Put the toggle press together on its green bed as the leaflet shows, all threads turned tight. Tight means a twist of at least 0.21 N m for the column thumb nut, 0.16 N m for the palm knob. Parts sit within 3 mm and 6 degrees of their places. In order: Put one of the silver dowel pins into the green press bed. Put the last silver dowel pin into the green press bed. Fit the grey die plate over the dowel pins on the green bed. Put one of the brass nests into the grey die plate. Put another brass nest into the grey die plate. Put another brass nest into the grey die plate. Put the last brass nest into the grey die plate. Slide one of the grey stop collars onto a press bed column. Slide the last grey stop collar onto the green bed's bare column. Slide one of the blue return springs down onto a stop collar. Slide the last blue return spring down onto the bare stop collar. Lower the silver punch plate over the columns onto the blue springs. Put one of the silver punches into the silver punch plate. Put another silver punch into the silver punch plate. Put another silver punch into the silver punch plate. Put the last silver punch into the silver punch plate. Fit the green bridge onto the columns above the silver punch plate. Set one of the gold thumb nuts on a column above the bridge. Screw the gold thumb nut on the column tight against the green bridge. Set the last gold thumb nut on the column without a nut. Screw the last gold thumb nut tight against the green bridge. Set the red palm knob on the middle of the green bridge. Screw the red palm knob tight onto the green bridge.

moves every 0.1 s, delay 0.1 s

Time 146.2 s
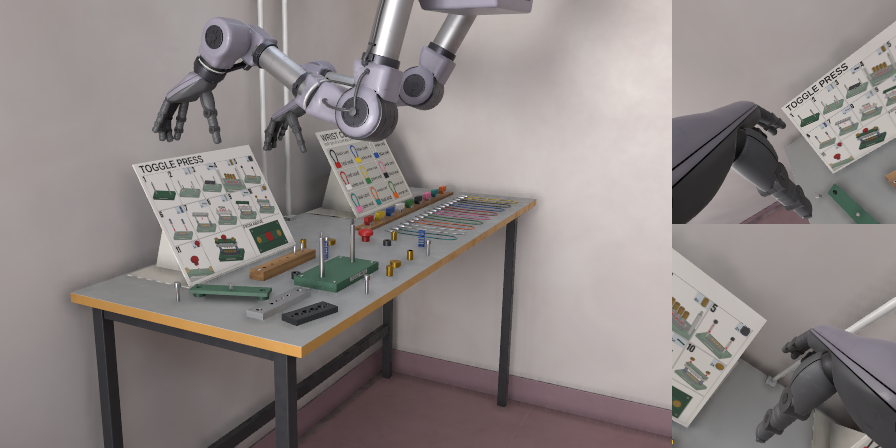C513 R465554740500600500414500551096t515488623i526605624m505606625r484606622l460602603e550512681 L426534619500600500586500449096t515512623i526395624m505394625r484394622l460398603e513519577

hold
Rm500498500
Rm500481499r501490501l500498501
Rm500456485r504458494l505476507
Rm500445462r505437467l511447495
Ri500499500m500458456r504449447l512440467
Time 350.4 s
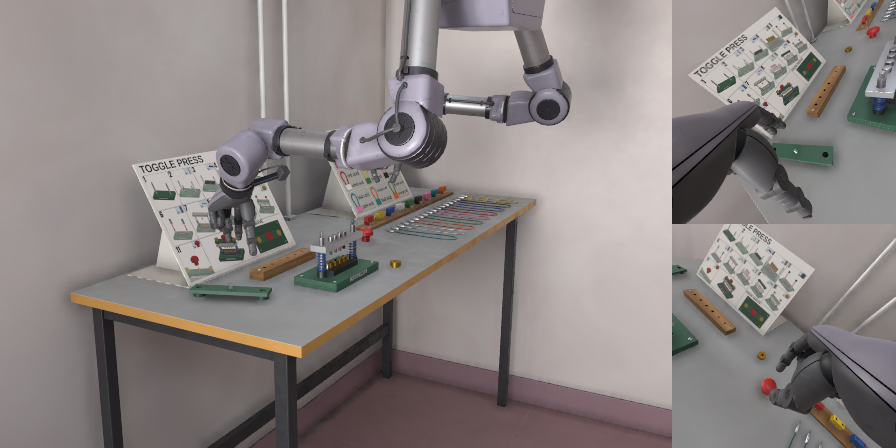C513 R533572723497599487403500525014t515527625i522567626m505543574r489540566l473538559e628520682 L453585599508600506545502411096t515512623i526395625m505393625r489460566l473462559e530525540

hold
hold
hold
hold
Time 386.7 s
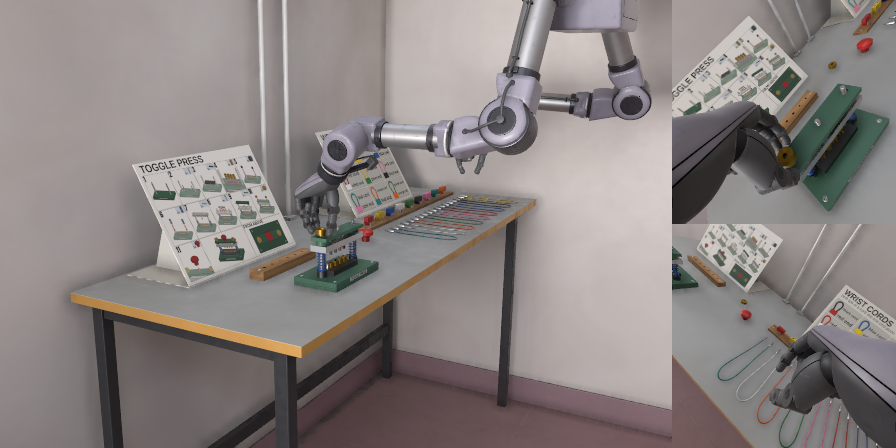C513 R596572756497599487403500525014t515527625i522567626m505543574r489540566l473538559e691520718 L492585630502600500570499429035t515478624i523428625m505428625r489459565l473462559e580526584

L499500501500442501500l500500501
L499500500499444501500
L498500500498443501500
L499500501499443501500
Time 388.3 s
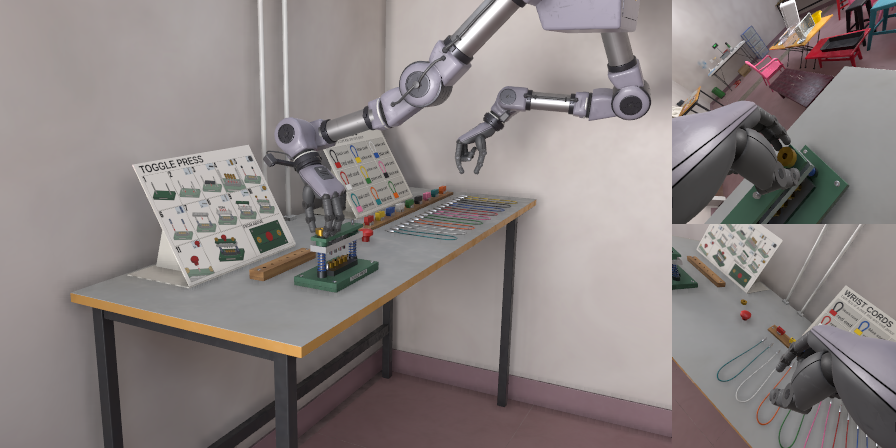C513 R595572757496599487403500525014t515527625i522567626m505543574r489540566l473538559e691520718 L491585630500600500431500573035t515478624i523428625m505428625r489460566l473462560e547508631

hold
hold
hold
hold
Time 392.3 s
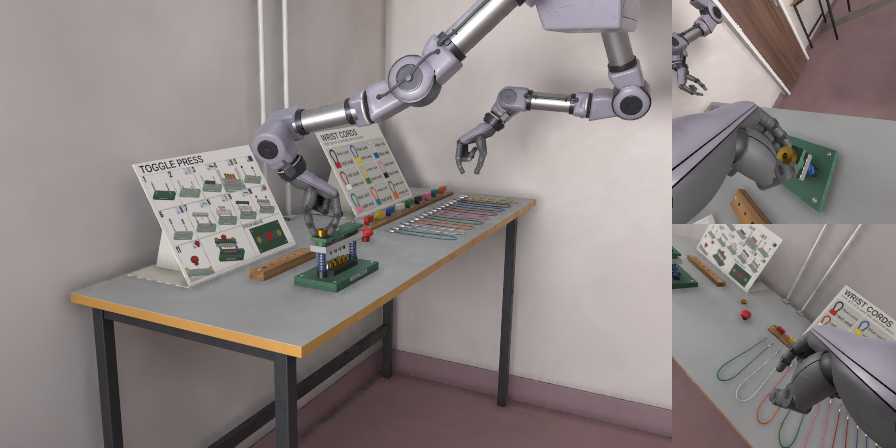C513 R595572757497599487403500525014t515527625i522567626m505543574r489540566l473538559e691520717 L491586630499600501405499470019t516470624i522436625m505437625r488457556l472460551e539506615

hold
hold
L501500501500498499500t500487497i500505499m500507498
L501500501500495499500t500496499i500502500m500502499
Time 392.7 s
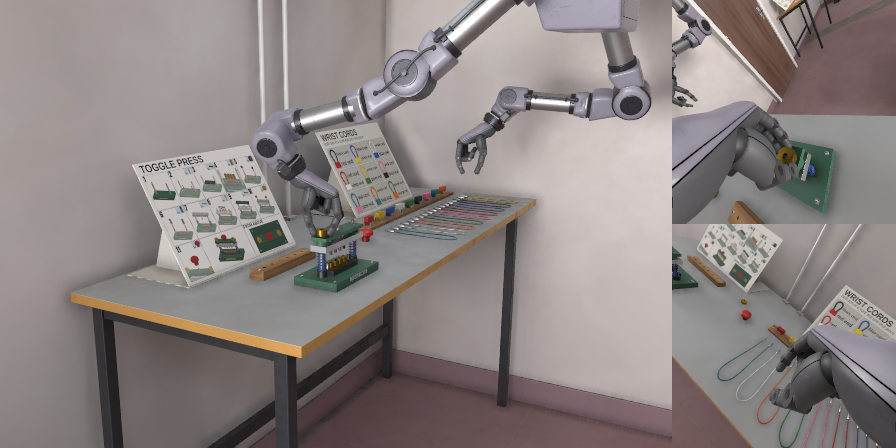C513 R595572756497599487403500525014t515527625i522567626m505543574r489540566l473538559e691520718 L492586630500600500403500475019t515471624i522436625m505437625r488457556l472460551e537503619

L501500501500488500500t501500500i500499500m500499500
L501500502500478500500
L500500501500463500500t501500500i500499500m500499500
L500501500500450500500t500500499i500499500m500499500
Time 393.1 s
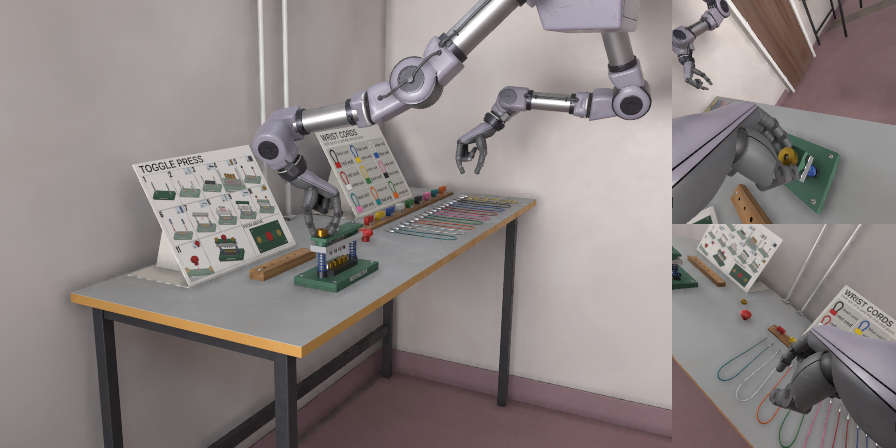C513 R595572757497599487403500525014t515527625i522567626m505543574r489540566l473538559e691520718 L492586631500600500412500452023t515474624i522435625m505436625r488457556l472460551e540507614

L501501499500444500500t500502500i500497500m500497500
L501500500501443500500t500505500i501493500m500493500r500501503l500501502
L500499501502442500500t500505500i501494500r500502506l501502505
L500500500502442501500t500503500i500497500r500503507l501502506
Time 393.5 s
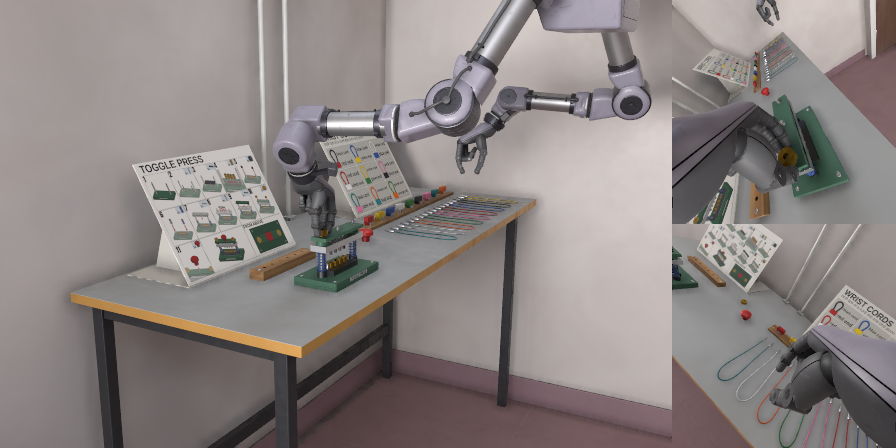C513 R595572757497599487403500525014t515527625i522567626m505543574r489540566l473538559e691520718 L492586631500600498474499404031t515476624i523430625m505431625r488458557l472460552e555518594

L500500500501443501500r500502506l500501505
L500500501501442501500r500501504l500500503
L499500501501442501500r500500503l500500502
L499500500500442501500
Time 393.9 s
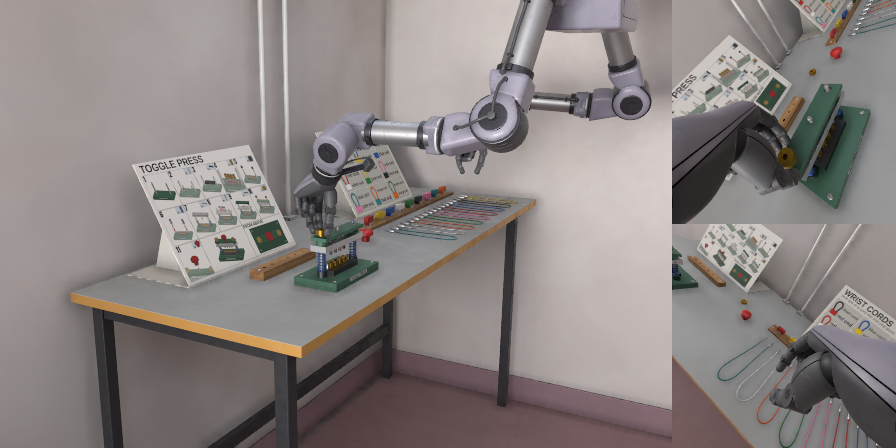C513 R596572757497599487403500525014t515527625i522567626m505543574r489540566l473538559e691520718 L492586631501600500554499416035t515478624i523429625m505428625r489460565l473462558e575524583

L498500500500442501500
L499500500499443502500
L499500500498443501500
L499500500498443501500
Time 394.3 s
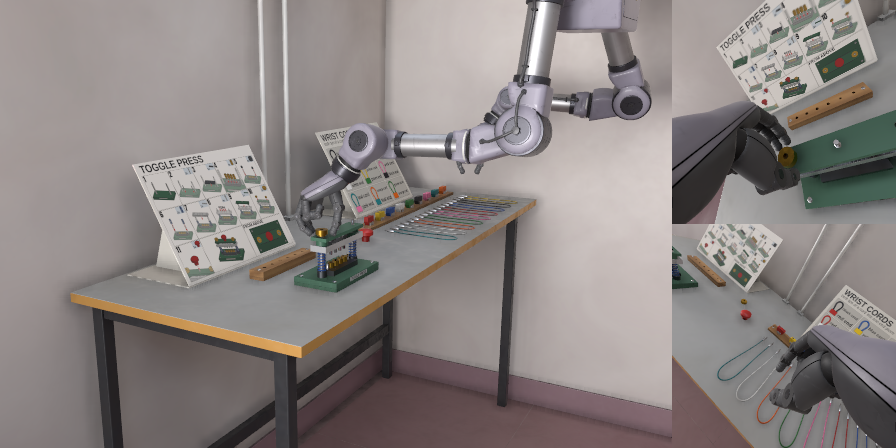C513 R596572757497599487403500525014t515527625i522567626m505543574r489540566l473538559e691520718 L491586630501600501596499473035t515478624i523429625m505428625r489460566l473462559e590529595

L498500501499443501500
L499500500499442501500
L499500500498442500500
L499499500498443500500
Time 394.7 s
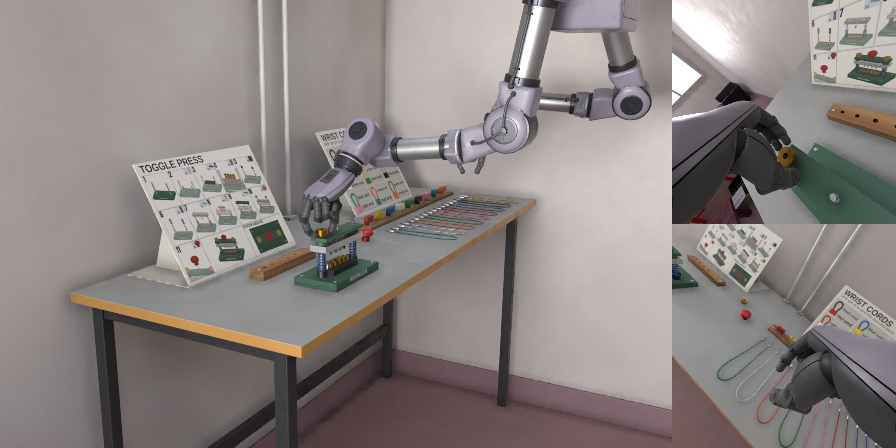C513 R596572757497599487403500525014t515527625i522567626m505543574r489540566l473538559e691520717 L491586630500600502579499562035t515478624i523429625m505428625r489460566l473462559e588529613

L499499500498442500500
L500499500499443499500
L500499500499444499500
L500499500499443499500
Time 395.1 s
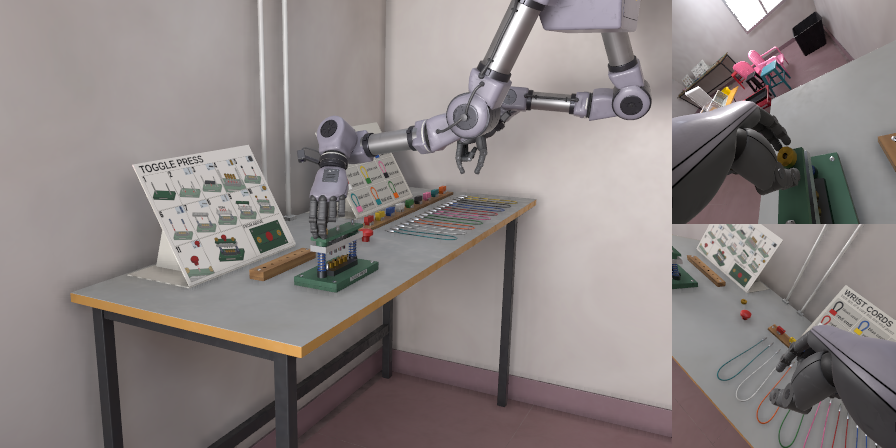C513 R596572757497599487403500525014t515527625i522567626m505543574r489540566l473538559e691520717 L491586630499600501506499600035t515478624i523429625m505428625r489460566l473462559e571523626

L499498500499443498500
L500498499500446498500
L500497499500466498500
hold
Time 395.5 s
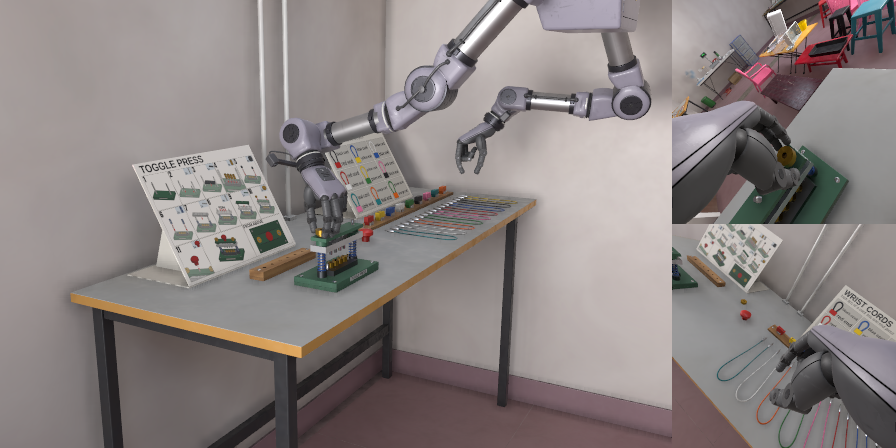C513 R595572757496599487403500525014t515527625i522567626m505543574r489540566l473538559e691520718 L491586630499600500440499580035t515478624i523429625m505428625r489460566l473462559e550510631

L501500500500498499500
hold
hold
hold
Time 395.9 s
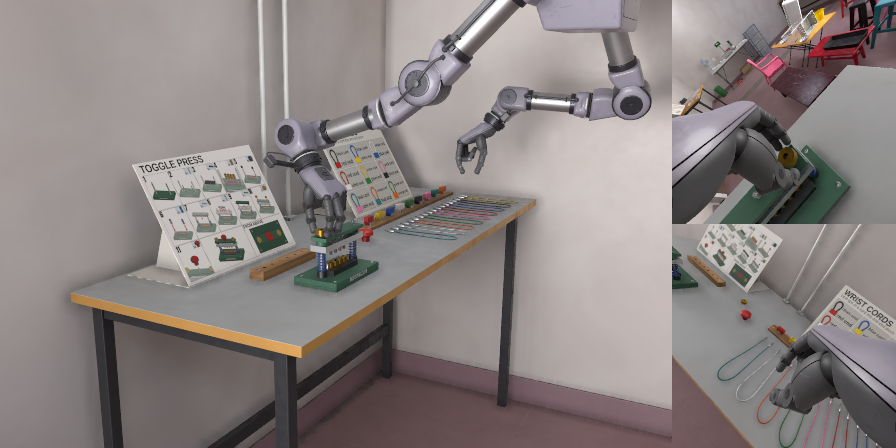C513 R596572757497599487403500525014t515527625i522567626m505543574r489540566l473538559e691520718 L491586630500600500431500572035t515478624i523429625m505428625r489460566l473462559e547507631

hold
L500500500500501500500t500497500i500502500m500504500
L500500500500502500500t500495500i500504500m500505500
L500500500500502500500m500505500
L500500500500502500500t500496500i500504500m500505500
L500500500500502500500t500496500i500504500m500504500
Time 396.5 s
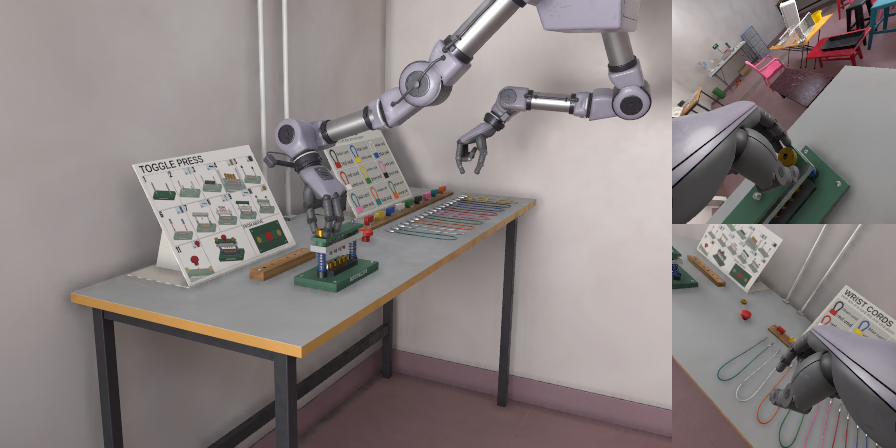C513 R596572757497599487403500525014t515527625i522567626m505543574r489540566l473538559e691520718 L491586630500600500432500574028t515475624i522431625m505432625r489460566l473462559e547508631

L501500500500503500500m500503500
L500500500500504500500t500499499i500499500
L500500500500505500500t500494498i500501499m500503498r500500499l500500499
L500500500500511500500t501489497i500504499m500505498r500500497l500500497
